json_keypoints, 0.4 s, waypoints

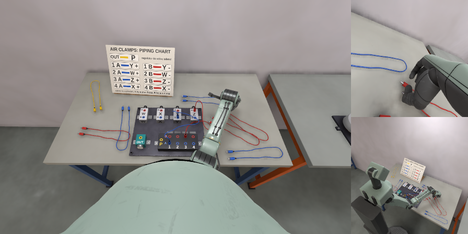R 691 -312 26, 0 1 -100, 77 -64 -1, 11, tips 22 35 129, 24 78 131, 8 52 90, -13 49 80. Base. Head 0 56. Camera 101 0 810, 56 0 -83, 0 -100 0
{"arm": {"points": [691.2, -312.3, 145.9, 678.9, -301.7, 25.9, 703.0, -321.5, 25.8], "thumb": [22.2, 34.7, 128.5], "index": [23.6, 77.9, 130.6], "middle": [7.6, 52.1, 89.6], "ring": [-13.0, 48.9, 80.0]}, "base": [0.0, 0.0, 0.000], "head": [0.001, 0.977]}

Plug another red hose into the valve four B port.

{"arm": {"points": [693.0, -309.6, 122.8, 681.1, -298.2, 2.9, 705.6, -318.1, 2.7], "thumb": [22.2, 34.6, 128.5], "index": [23.3, 78.0, 131.2], "middle": [7.6, 52.0, 89.6], "ring": [-13.0, 48.9, 80.1]}, "base": [-0.5, 0.0, 0.000], "head": [-0.002, 0.977]}
